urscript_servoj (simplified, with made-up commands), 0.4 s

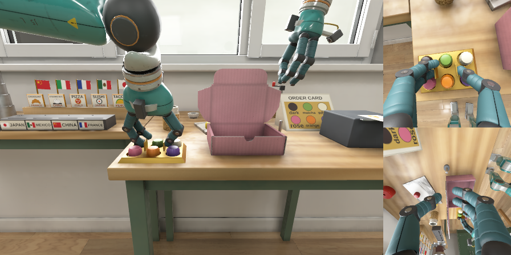R joints 119 43 -70 37 103 -96 -165, 683 -162 167, -4 25 -97, -99 -13 0, 20, tips 0 -19 146, 12 18 147, -12 18 146. L joints 103 61 -80 119 -126 83 -6, 547 142 34, 48 8 -87, -2 -99 -10, 36, tips 0 27 145, 12 -23 146, -12 -30 147. Torso joints 366. Base. Head 8 16. Camera 185 13 174, 95 13 -28, 14 -99 0
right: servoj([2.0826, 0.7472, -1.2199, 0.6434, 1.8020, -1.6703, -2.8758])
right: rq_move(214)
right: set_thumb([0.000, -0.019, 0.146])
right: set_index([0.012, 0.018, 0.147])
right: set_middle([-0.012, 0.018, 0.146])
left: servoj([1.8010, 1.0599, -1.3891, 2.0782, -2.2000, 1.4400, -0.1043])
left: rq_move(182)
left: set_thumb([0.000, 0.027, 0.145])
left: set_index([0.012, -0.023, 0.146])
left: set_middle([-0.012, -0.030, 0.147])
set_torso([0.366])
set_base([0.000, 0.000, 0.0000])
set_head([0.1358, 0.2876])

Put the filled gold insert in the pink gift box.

right: servoj([2.0824, 0.7484, -1.2197, 0.6458, 1.8022, -1.6701, -2.8747])
right: rq_move(215)
right: set_middle([-0.012, 0.017, 0.146])
left: servoj([1.8131, 1.0668, -1.3789, 2.0843, -2.1820, 1.4488, -0.1096])
left: rq_move(214)
left: set_thumb([0.000, 0.019, 0.143])
left: set_index([0.012, -0.021, 0.145])
left: set_middle([-0.012, -0.020, 0.145])
